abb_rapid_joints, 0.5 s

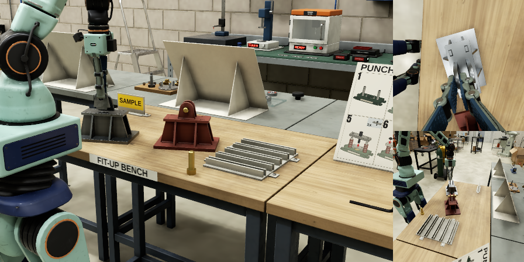R joints 29 28 59 119 -31 51 -65, 411 140 157, 0 0 -100, 92 39 0, 8. Torso joints 450. Base. Camera -620 -918 470, 79 53 -29, 56 -83 1
MoveAbsJ [29.1,27.6,59.2,118.7,-30.8,50.6,-65.5], vmax, fine, tool0;
g_MoveTo 7.7;
Set_torso [450.4];
Set_base [0.0,0.0,0.0];

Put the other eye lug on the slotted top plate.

MoveAbsJ [27.4,28.4,57.5,118.8,-32.6,50.7,-64.1], vmax, fine, tool0;
g_MoveTo 0.0;
